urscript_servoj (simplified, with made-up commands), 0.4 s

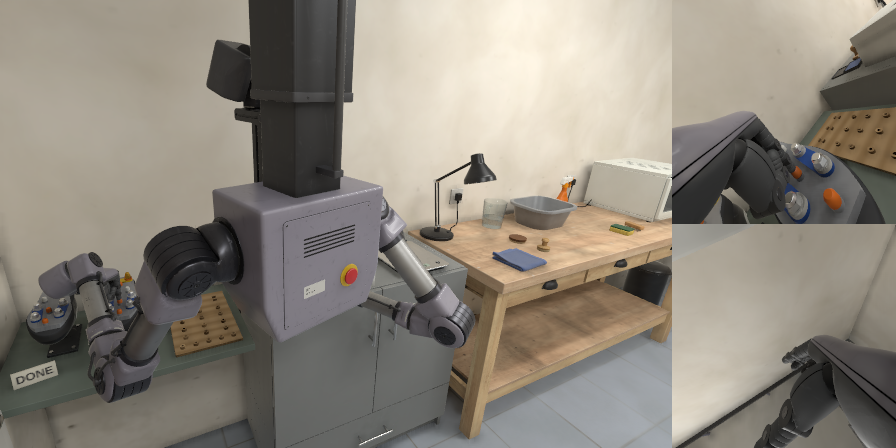R joints -46 18 139 42 64 -152, 238 -422 385, 2 -73 68, 82 40 41, 96, tips 15 -12 123, 26 105 124, 5 106 125, -16 106 122, -40 102 103. L joints 24 15 99 53 -76 -36, 609 229 193, 26 -25 -93, -65 67 -36, 0, tips 21 -44 80, 20 -46 124, 5 -43 74, -11 -40 66, -27 -37 60. Torso joints 476. Base. Camera -567 438 813, 69 -64 -34, -67 -74 3
right: servoj([-0.8114, 0.3071, 2.4343, 0.7303, 1.1184, -2.6612])
right: rq_move(0)
right: set_thumb([0.015, -0.012, 0.123])
right: set_index([0.026, 0.105, 0.124])
right: set_middle([0.005, 0.106, 0.125])
right: set_ring([-0.016, 0.106, 0.122])
right: set_little([-0.040, 0.102, 0.103])
left: servoj([0.4131, 0.2629, 1.7305, 0.9175, -1.3223, -0.6338])
left: rq_move(255)
left: set_thumb([0.021, -0.044, 0.080])
left: set_index([0.020, -0.046, 0.124])
left: set_middle([0.005, -0.043, 0.074])
left: set_ring([-0.011, -0.040, 0.066])
left: set_little([-0.027, -0.037, 0.060])
set_torso([0.476])
set_base([0.000, 0.000, 0.0000])

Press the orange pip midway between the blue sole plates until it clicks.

right: servoj([-0.8242, 0.3223, 2.4409, 0.7404, 1.1300, -2.6700])
left: servoj([0.3876, 0.2518, 1.7292, 0.9001, -1.3201, -0.6441])
left: set_index([0.020, -0.049, 0.124])
left: set_middle([0.005, -0.043, 0.075])
left: set_ring([-0.011, -0.040, 0.067])
set_torso([0.475])
set_base([0.000, 0.000, -0.0001])
